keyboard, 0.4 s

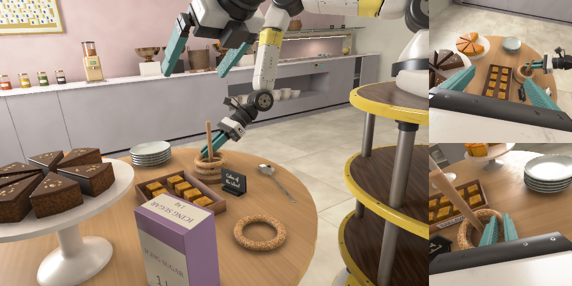R -53 313 841, -77 57 -30, -36 0 93, 14. L -36 23 522, -49 63 60, 83 12 54, 110. Camera 1021, -2 32 95, 100 7 0

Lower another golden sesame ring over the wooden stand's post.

R> f8 z15
